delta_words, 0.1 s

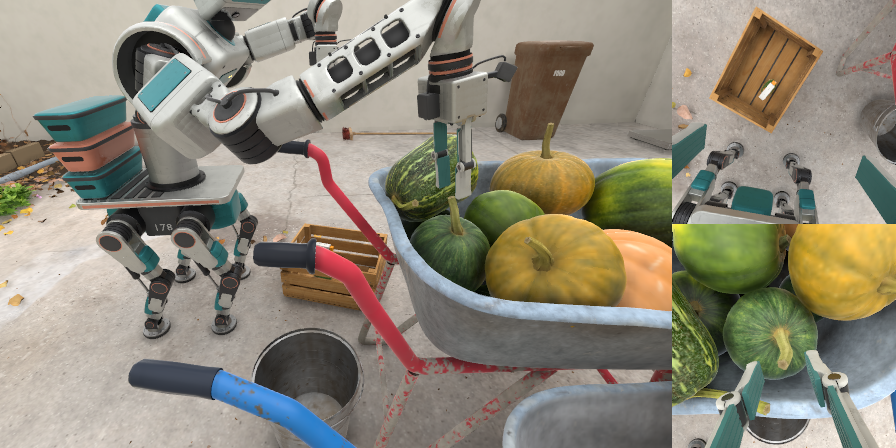R 203 237 548, 18 98 1, 31 -5 -95, 46. L -30 210 1090, 0 100 0, 6 0 -100, 144. Camera 1001, -1 50 86, 100 2 0

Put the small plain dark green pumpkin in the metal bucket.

R down 3 tipaway 0 L right 0
